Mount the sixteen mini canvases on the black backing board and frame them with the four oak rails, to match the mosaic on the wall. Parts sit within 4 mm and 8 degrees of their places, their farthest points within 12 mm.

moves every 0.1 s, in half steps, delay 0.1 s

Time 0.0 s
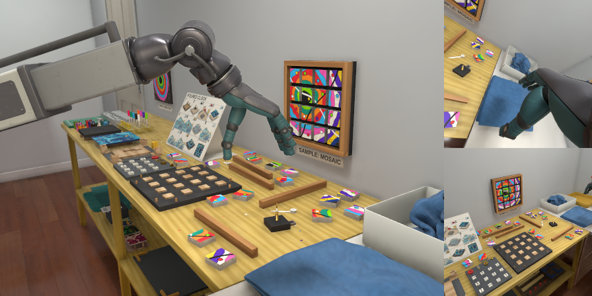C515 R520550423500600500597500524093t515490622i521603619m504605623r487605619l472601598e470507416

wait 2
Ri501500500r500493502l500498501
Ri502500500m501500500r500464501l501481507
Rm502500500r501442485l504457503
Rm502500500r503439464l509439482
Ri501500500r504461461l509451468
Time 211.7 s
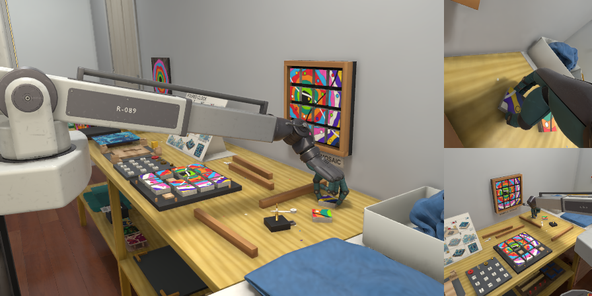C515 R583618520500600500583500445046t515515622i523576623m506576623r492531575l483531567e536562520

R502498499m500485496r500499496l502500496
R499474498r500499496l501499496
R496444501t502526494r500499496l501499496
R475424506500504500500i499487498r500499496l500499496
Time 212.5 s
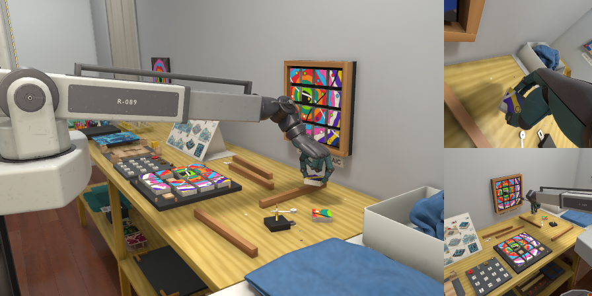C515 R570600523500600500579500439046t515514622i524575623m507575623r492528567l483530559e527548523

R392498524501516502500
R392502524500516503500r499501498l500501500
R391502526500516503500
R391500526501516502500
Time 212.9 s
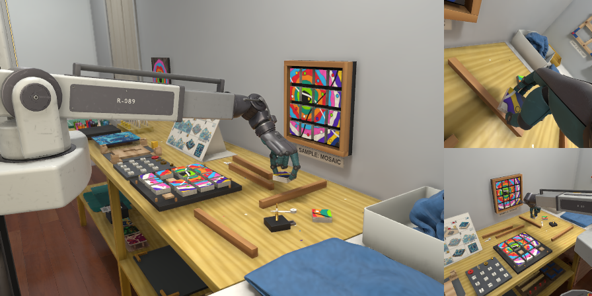C515 R547599528501600500572499431046t515514622i524575623m507575623r492528565l483531557e507546529

R391500526501516502500
R394502526500516503500
R394502526500516503500
R392502524500516503500
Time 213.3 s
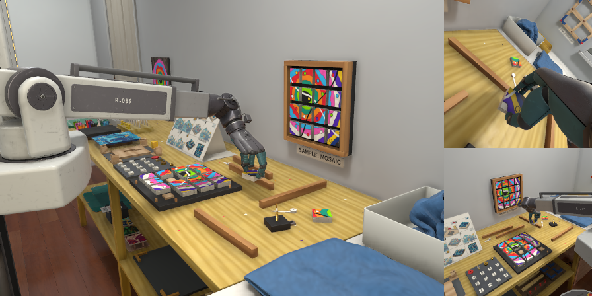C515 R520599535501600500562500422046t515514622i524575623m507575623r492529565l483531557e483545536

R391502526501516502500
R395502525501516502500
R404500524500514503500
R423500520500512503500
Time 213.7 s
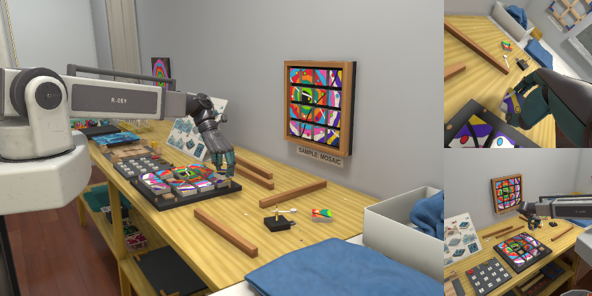C515 R500599540501600500554500416046t515514622i524575623m507575623r492529565l483531557e469545540

R443502513500510503500
R470502506
hold
R500500500
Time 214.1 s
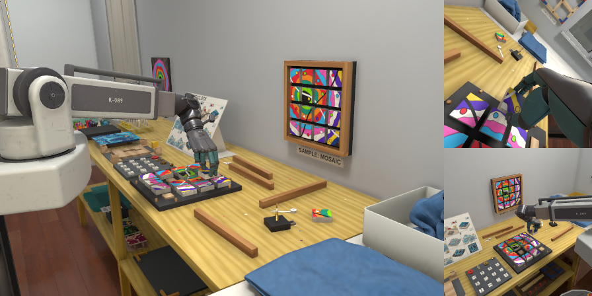C515 R490599542500600500550500413046t515514622i524575623m507575623r492529565l483531557e459545543

hold
hold
B492499500
B478499500
B463499500
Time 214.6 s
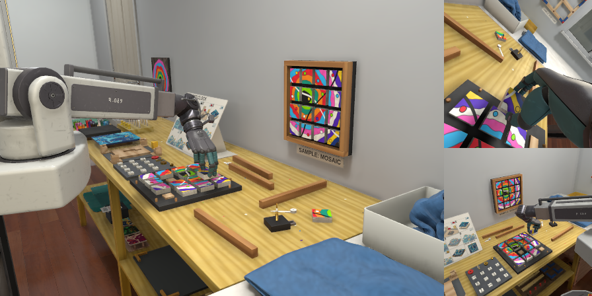C515 R488600542500600500550500413046t515514622i524575623m507575623r492529565l483531557e458545543

B452499500
B446499500
B448500500
B456500500
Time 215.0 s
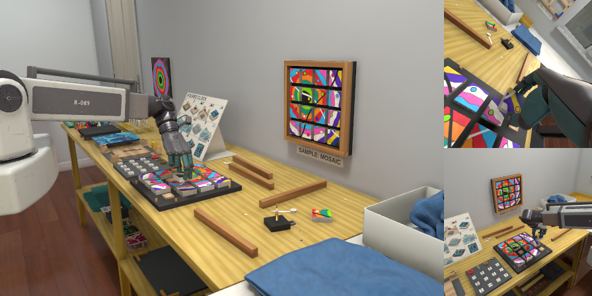C515 R467599536500600500550500413046t515514622i524575623m507575623r492529565l483531557e440545538

B469500500
B484499500
hold
hold
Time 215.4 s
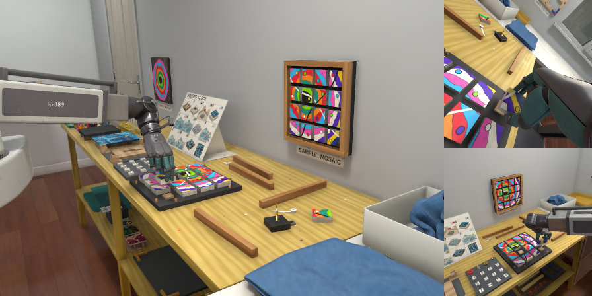C515 R456599533500600500550500413046t515514622i524575623m507575623r492529565l483531557e427545534

hold
hold
hold
hold
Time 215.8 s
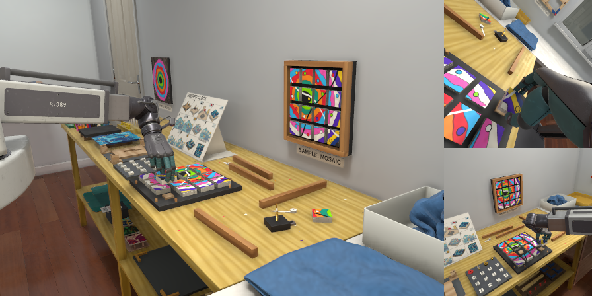C515 R456599533500600500550500413046t515514622i524575623m507575623r492529565l483531557e426545534

hold
R503518500
R503536500
R503538500
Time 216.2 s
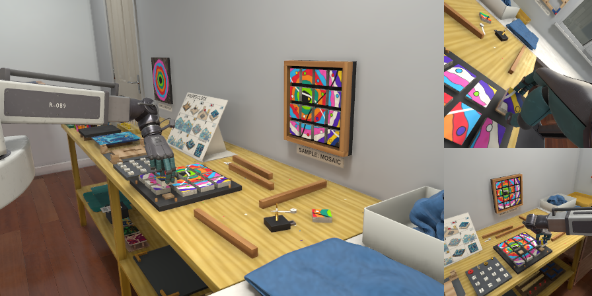C515 R456603533500600500550500413046t515514622i524575623m507575623r492529565l483531557e426548535

R503532500
R502518499
hold
hold
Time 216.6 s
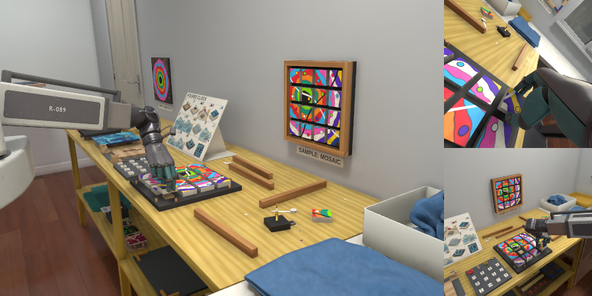C515 R456608534500600500550500413046t515514622i524575623m507575623r492529565l483531557e427552535

hold
R503508498503500500500
R505518497504502499500
R504518495
R503514498
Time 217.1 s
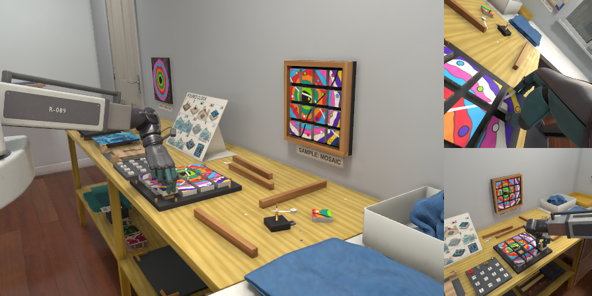C515 R457610533500600502549501413046t515514622i524575623m507575623r492529565l483531557e427554534

R502512499
R502510499
R502508499
R502506499
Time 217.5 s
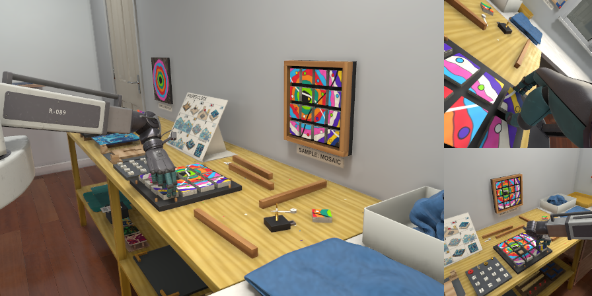C515 R457612533501600502549501413046t515514622i524575623m507575623r492529565l483531557e427555534

R502504499
hold
hold
Rt501514498i499493499m500493498r500500499
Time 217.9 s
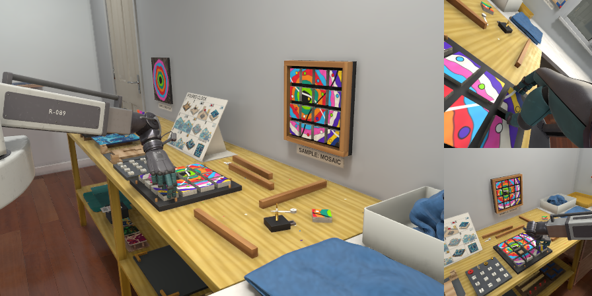C515 R457613533500600502549501413046t515514622i524575623m507575623r492529565l483531557e427556534

R502500499t501500500i500501500m500500501r499500500
Rt500499500m500501500r499500500
R503498498r500500499
R503496498t500499500i500501500m500500499r501500500
R502490499t500499500m500501500
R502482499t500495500i500505500m500505500l500500501
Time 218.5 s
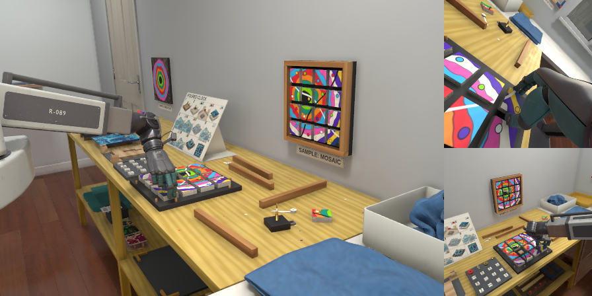C515 R457612533500600502549501413050t515512623i524577623m507577623r492529565l483531557e427555534

R503474498499500498500t500492499i500510500m500509500r499501506l499501504
R510478486493500497500i500510500m500510500r499501507l499500506
R515486472490500497500t500498500r499501505l500500510
R518496463487500495500t500501500r500502507l500501507
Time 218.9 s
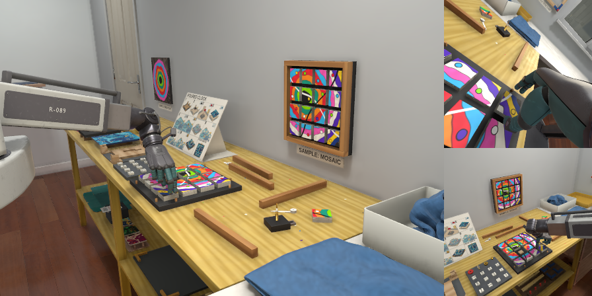C515 R457608532502600500549499413065t515505622i524586623m507585623r492529570l482532560e427553534

R520502462487500495500t500502500r500500504l500501504
R514508475490500497500r500501503l500501502
R506514488r500501502l500500504
R502518496
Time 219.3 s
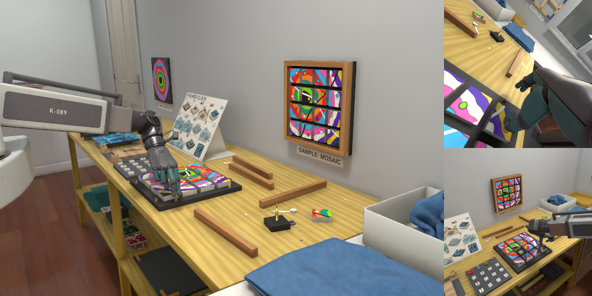C515 R461608525505600491549490413067t515506622i524588623m507588623r492530576l482532567e428555531

R502520499
R502524499
R502528499
R503528498
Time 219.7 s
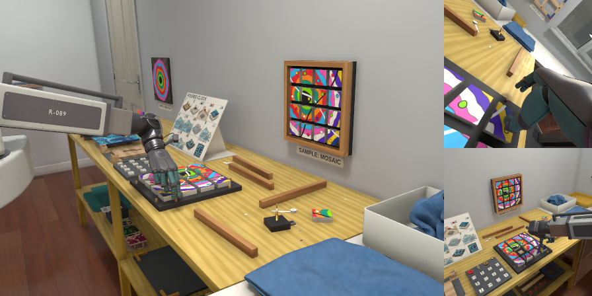C515 R461610525504600492549491413066t515508621i524588623m507588623r492532578l482532570e428556531

hold
R503526498493500497500t499497502
hold
R503520498t500493502i500503499m500503500
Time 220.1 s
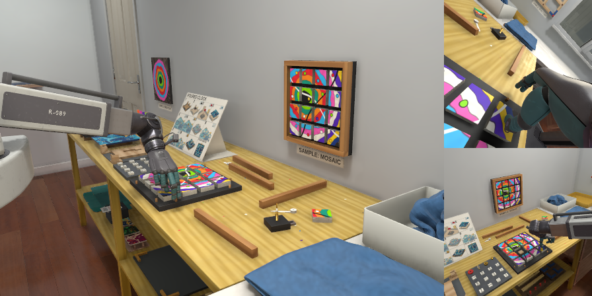C515 R461611525504600495549494413065t515509621i524588623m507588623r492532578l482532570e429556530

R505496497
R510470498492498499500t500492502
R537450491493490497500i500501500
R569448480497484500500t500501500
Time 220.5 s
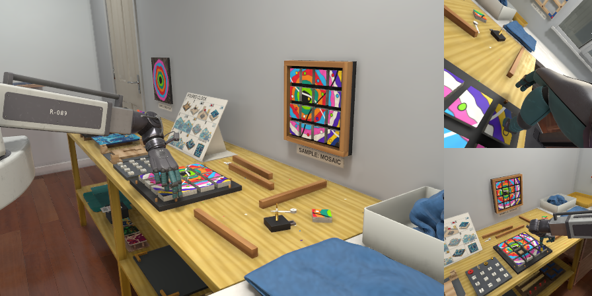C515 R462608525504600493549492413074t515502623i524591622m507591623r492532578l482532570e429554530

R593468472500480500500t500503499
R604490471502476499500
R607500471503474500500
R606500470503474500500
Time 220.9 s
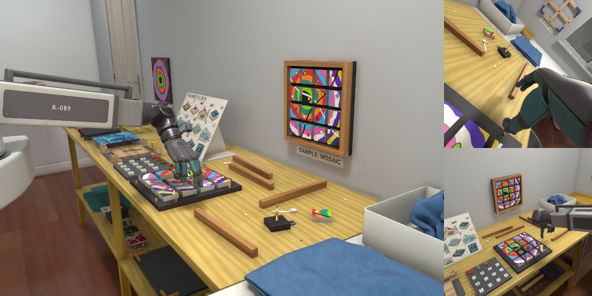C515 R479601520505600493561492421073t515503622i524591622m507591623r492532578l482532570e441548524

R606500470503476500500
R606500470503476500500
R606500470503476500500
R609500470502474499500
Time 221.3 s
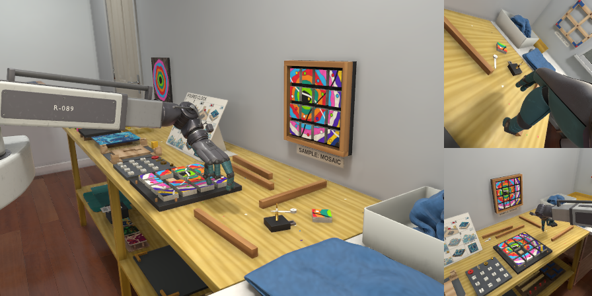C515 R505601513503600496576495436073t515503622i524591622m507591623r492532578l482532570e462548513

R609500470502474499500
R606500470503476500500
R606500470503476500500
R609500470503474500500
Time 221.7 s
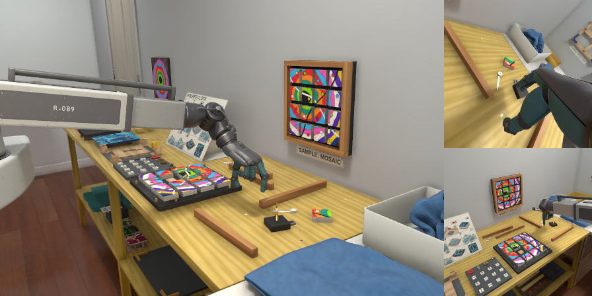C515 R525601508503600497586496449073t515503622i524591622m507591623r492532578l482532570e476548507

R607500471503474500500
R606500470503476500500
R606500470503476500500
R606504470503476500500
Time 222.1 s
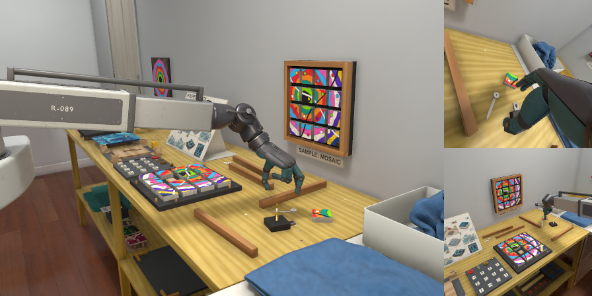C515 R547601502501600499594499465073t515503622i524591622m507591623r492532578l482532570e496548498

R596518474501478502500
R583534478501480502500
R555542484502488499500
R528540490502494499500
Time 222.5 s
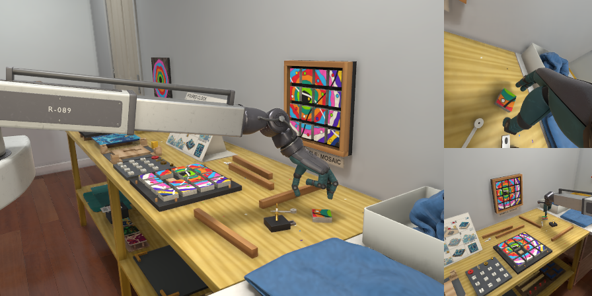C515 R567605497499600499598501482073t515503622i524591622m507591623r492532578l482532570e516551490

R510526498
hold
hold
hold
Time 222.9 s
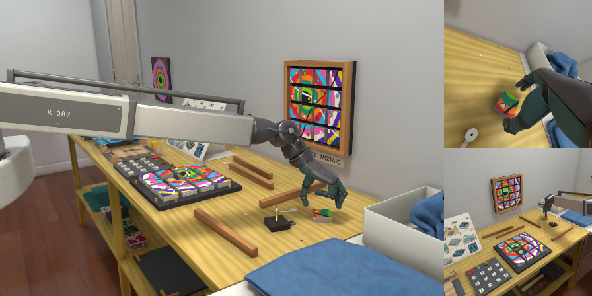C515 R571610495499600500599501484073t515503622i524591622m507591623r492532578l482532570e520556489

hold
R500500500
hold
R500500500
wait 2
R502512499t500503500i500493501m500497500
R503526500t500504500i500492501m500495500
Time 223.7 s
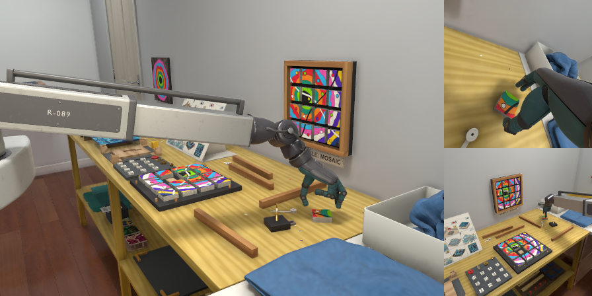C515 R571611496499600500599501484071t515504622i524590623m507591623r492532578l482532570e520557489

R502530499t500504500
R500528500t500504500m500495500
R502522499m500495500
R502516499t500503500i500499500m500495500
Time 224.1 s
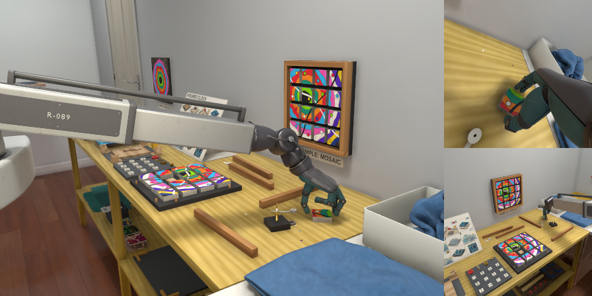C515 R571617496499600500599501484061t515508622i524583623m507585623r492532578l482532570e520561489

Rt500503500m500495500
Rt500504500m500495500
Rt500504500i500499500m500495500
Rt500504500m500494500
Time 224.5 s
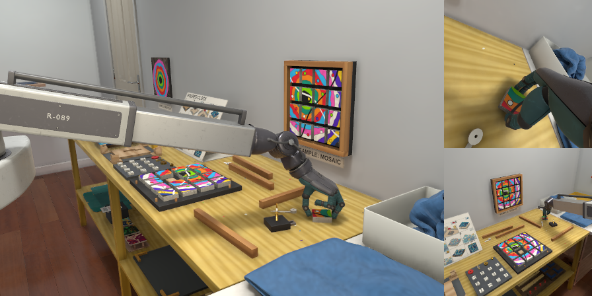C515 R571618496499600500599501484053t515513622i524582623m507578623r492532578l482532570e520563489

Rt500504500m500494500
Rt500499500m500500499
hold
hold
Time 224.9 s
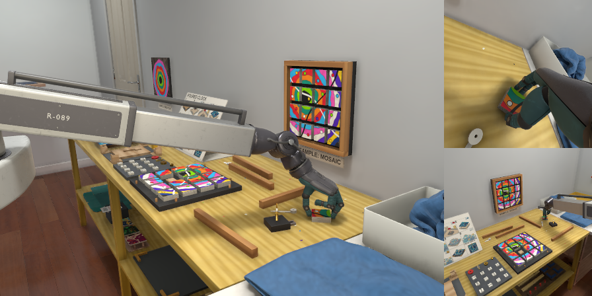C515 R571618496499600500599501484053t515512622i524582623m507578623r492532578l482532570e520563489

Rt500506499i500502500m500497500
Rt501515498i499497500m499492499r500499497l501500498
Rt501524495i499492500m499487497r500499496l501499496
Rt501524494i499490499m499485496r500499496l502499496
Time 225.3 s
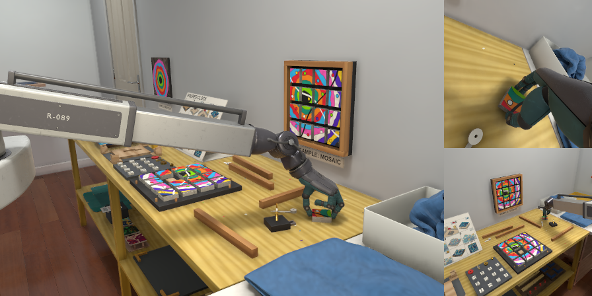C515 R571618496499600500599501484049t516516622i523581623m506578623r492531577l482532569e520563489

Rm500484496r500499496l502499496
R500486500r500499496l502500496
R500458500499498498500t500521495m500483495r500499496l501499496
R489434505r500499496l501499496
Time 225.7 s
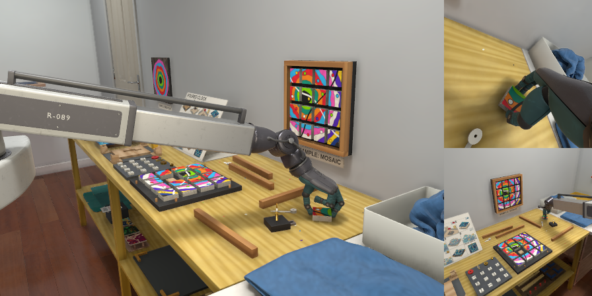C515 R571616496499600500599500484046t516517622i523579623m506578623r492530573l484531563e520562489

R468420520500494500500r500499496l500499496
R445428536501490502500
R424456549500486500500r500499496
R412480555500484500500
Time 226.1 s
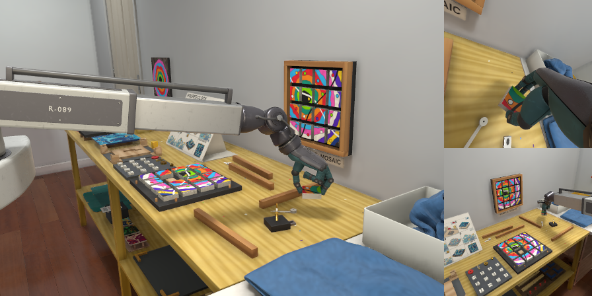C515 R563601501500600500599500490046t516517622i523579623m506577623r492529569l484530559e513549491

R407494558501482502500r500500496l500501499
R407500558501482502500
R408502557501482502500
R408500557501482502500i500494500r500500497l501501500
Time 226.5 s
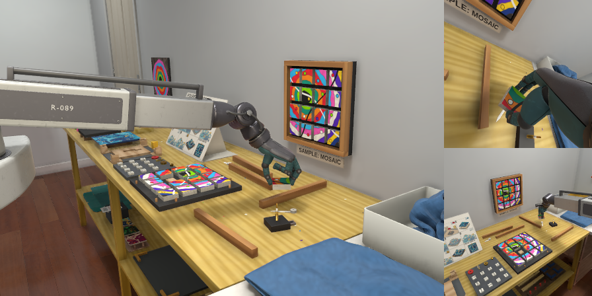C515 R542599514500600500600500503046t516517622i523579623m506577623r492529566l483531557e494546498

R408500560501482502500
R408500560501482502500
R409500559501482502500
R408500557501482502500
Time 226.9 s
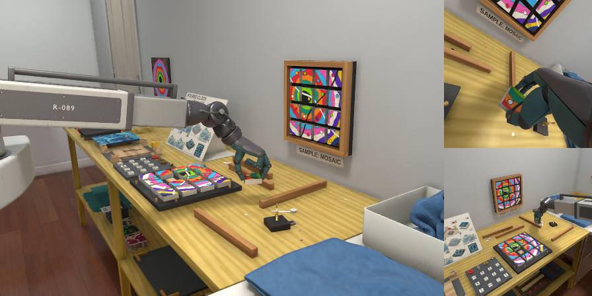C515 R522599527500600500599500516046t516517622i524579623m506577623r492529565l483531557e476546505

R407500558501482502500
R408500560501484502500
R409500559501484502500t499522495
R409500559501482502500
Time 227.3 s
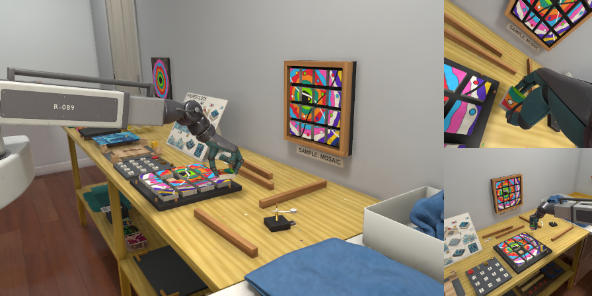C515 R501599540500600500596500529046t516517622i524579623m506577623r492529564l483531557e458545512

R408500557501482502500
R408500557501482502500
R409500559501482502500
R409500559501482502500
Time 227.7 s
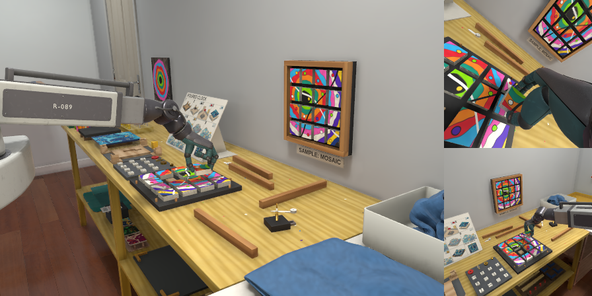C515 R481600553500600500591500541046t515517622i524579623m506578623r492529564l483531557e442545519

R409500559501482502500
R411506558501484502500
R419518555501484502500
R437530542501486502500
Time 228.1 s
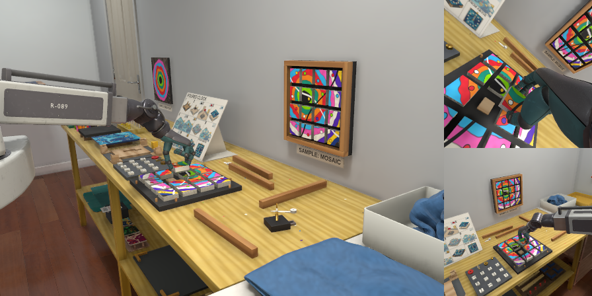C515 R459601567501600500584500554046t515517622i524579623m506578623r492529564l483531557e424546528

R465540523
R487534509501498502500
R497520502
hold
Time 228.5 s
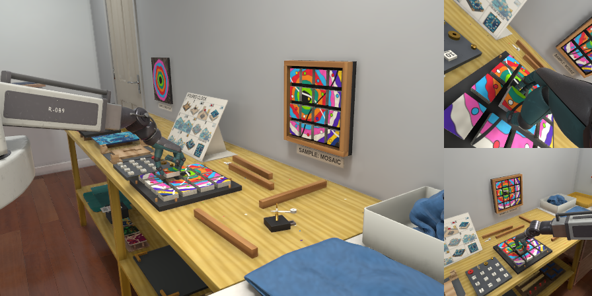C515 R453608571500600500583500556046t515517622i524579623m506578623r492529564l483531557e420551530

hold
R504498499
hold
hold
R503498498
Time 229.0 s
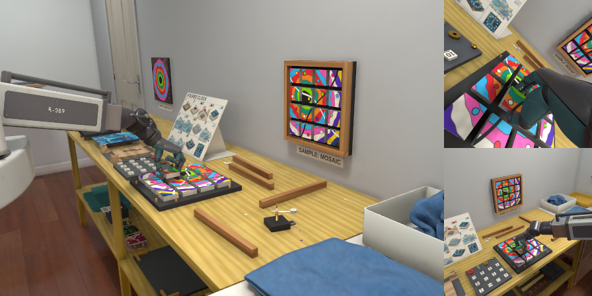C515 R453608571500600500583500556046t515517622i524579623m506578623r492529564l483531557e420552530

hold
R504500499
Rt502522495i499494500
hold
hold
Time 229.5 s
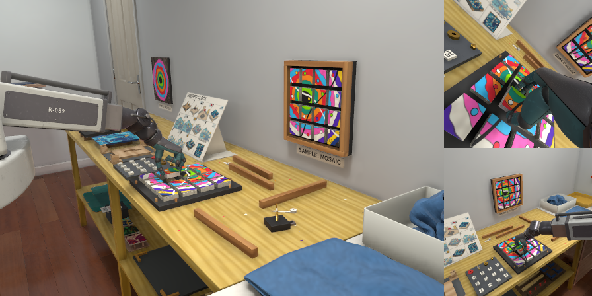C515 R454608571500600500583500556046t515517622i523579623m506577623r492529564l483531557e421552530

R502508499497502500500
R502518499496504498500
R503520500
R502516499
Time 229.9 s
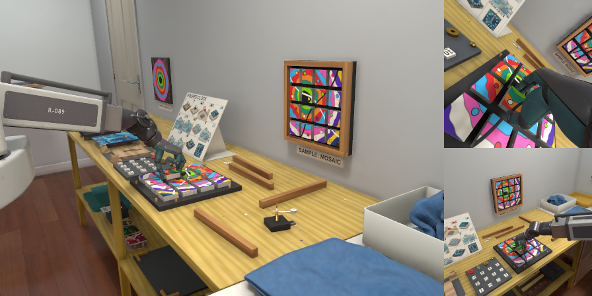C515 R454610571501600499583500555046t516517622i523579623m506577623r492529564l483531557e420553531

R503512498
R503510498
R502508499
R502504499
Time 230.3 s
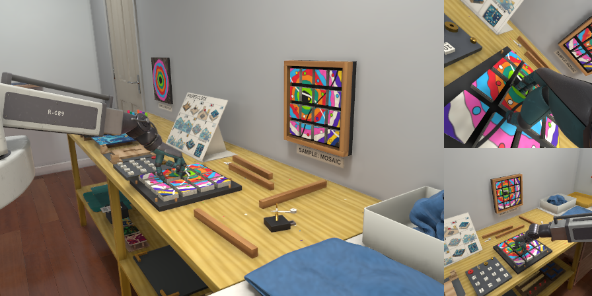C515 R454613571501600498584500555046t516517622i523579623m506577623r492529564l483531557e420556532

Rt500522495
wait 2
Rt500512498i500497500m500490498r500500499
Rt500501500i500499500m500499500r500500499l500500501
R503500498t500499500i500501500m500501500r499500500l499500500
R502498499r499500500l501500500
R502496499t500499500i500502500m500501500r500500499l501500500
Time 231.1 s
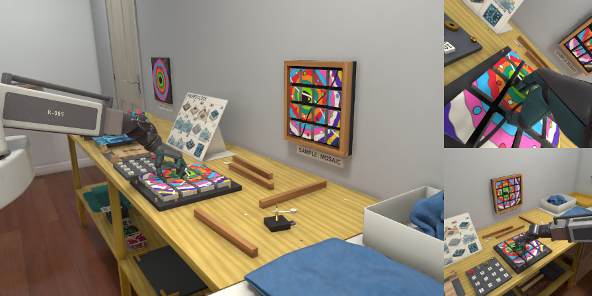C515 R454613571501600498584500555048t516516622i523579623m506578623r492529565l483531557e420556532

R502490499t500498500i500502500m500502500r501500500l501500500
R503478498t500495500i500506500m500505500
R504470499t500489499i500511499m500511499r499501505l500500502
R517474507502500496500t499492500m500508500r499501506l499500507
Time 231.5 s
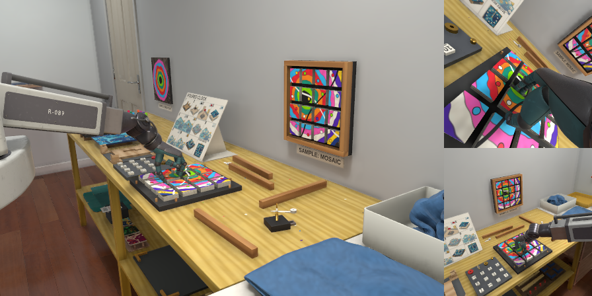C515 R454610571501600499584500555055t516512622i523584623m506582623r493529565l483531556e420553532

R532484514507500493500t499496500i500505499l499501511
R540496518510500490500i500501500r500501504l499501508
R540504518510500490500i500499500r500501503l500501507
R527510510507500493500i500498501r500501503
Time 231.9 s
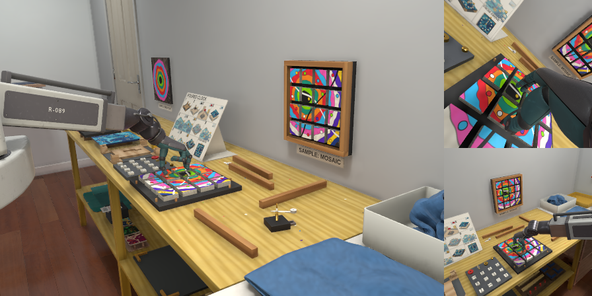C515 R460607574506600503584494555068t515506622i523591622m506589623r492530572l482531565e423553533

R511514502r499501503l500501504
R502518499r499501503
R502522499
R502524499r500500501
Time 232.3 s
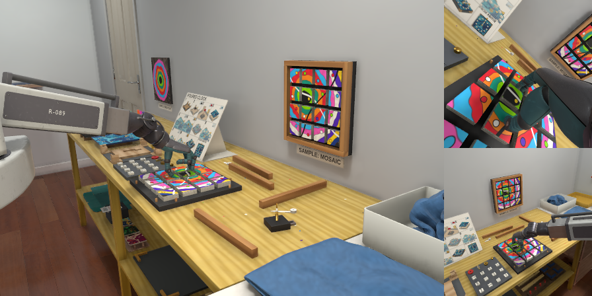C515 R463610575509599505583490554067t514507622i523589623m506589623r491531576l481532569e425556533

R504528499l501500501
R506528501t502498501
hold
Rt502497502
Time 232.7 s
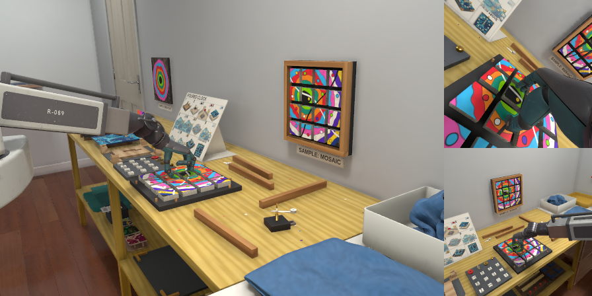C515 R462610575506600505583492555065t514509621i523589623m506589623r491532578l482532570e426556534

Rt503496502
R506522498t502498502m500498500
R506500498t502502501i500497500m500495500
R512474499t501506501i500493500m500492500
